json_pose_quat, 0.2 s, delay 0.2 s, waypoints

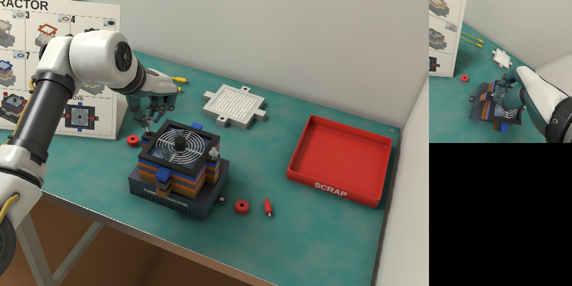R 452 -384 163, 0 0 -100, 98 -20 1, 10, tips 15 33 124, 23 58 125, 6 58 125, -10 41 57, -21 41 52. Base. Camera -125 -735 733, 68 25 -69, 39 -92 6
{"arm": {"position": [0.452, -0.384, 0.163], "rotation": [0.003, 0.775, 0.632, 0.001], "gripper": 0.010, "thumb": [0.015, 0.033, 0.124], "index": [0.023, 0.058, 0.125], "middle": [0.006, 0.058, 0.125], "ring": [-0.010, 0.041, 0.057], "little": [-0.021, 0.041, 0.052]}, "base": [0.000, 0.000, 0.000]}

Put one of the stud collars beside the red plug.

{"arm": {"position": [0.459, -0.457, 0.196], "rotation": [-0.001, 0.772, 0.635, -0.002], "gripper": 0.000, "thumb": [0.016, 0.042, 0.121], "index": [0.022, 0.054, 0.124], "middle": [0.006, 0.053, 0.124], "ring": [-0.010, 0.043, 0.056]}, "base": [0.000, 0.001, 0.000]}
